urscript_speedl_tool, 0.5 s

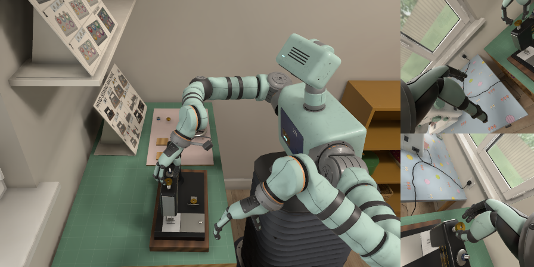R -74 693 713, 1 100 1, -80 1 -60, 28, tips 12 19 104, 20 60 106, 6 60 105. L 107 623 473, 0 100 0, 98 0 18, 81, tips 13 10 103, 18 -89 104, 3 -90 105. Base. Camera 966, 2 59 81, 100 -3 0

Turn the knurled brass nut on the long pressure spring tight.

speedl(in_tool([0.003, -0.002, 0.000, 0.01, -0.01, -2.05]), a=5) # right
rq_move(165) # right
set_thumb([0.000, 0.000, 0.000]) # right
set_index([0.000, 0.000, 0.000]) # right
set_middle([0.000, 0.000, 0.000]) # right
speedl(in_tool([0.000, 0.000, 0.000, 0.00, 0.00, 0.00]), a=5) # left
rq_move(0) # left
set_thumb([0.000, 0.000, 0.000]) # left
set_index([0.000, 0.000, 0.000]) # left
set_middle([0.000, 0.000, 0.000]) # left
set_base([0.000, 0.000, 0.000])
